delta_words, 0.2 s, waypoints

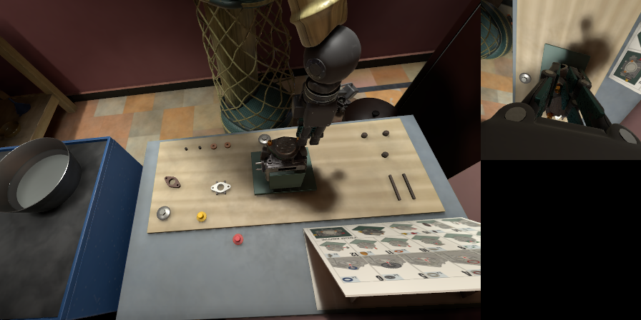R 121 489 326, -1 100 0, 1 0 -100, 14. Camera 670, -9 87 48, 99 10 0

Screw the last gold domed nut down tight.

R left 2 away 10 ccw 30 tipright 1
